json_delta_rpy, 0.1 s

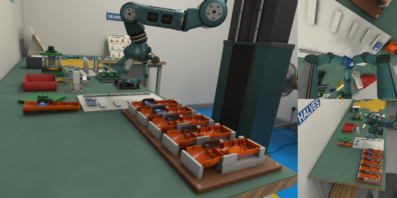R 341 -122 67, 29 -10 -95, 96 -1 29, 29, tips 0 -22 135, 20 12 136, -20 12 136. Base. Camera 537 634 225, -35 -90 -27, -94 34 8

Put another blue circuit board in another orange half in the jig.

{"arm": {"position": {"x": -2.6, "y": 24.6, "z": 1.5}, "rotation": {"roll": 3.5, "pitch": -1.6, "yaw": -5.4}, "grip": 0.10}}
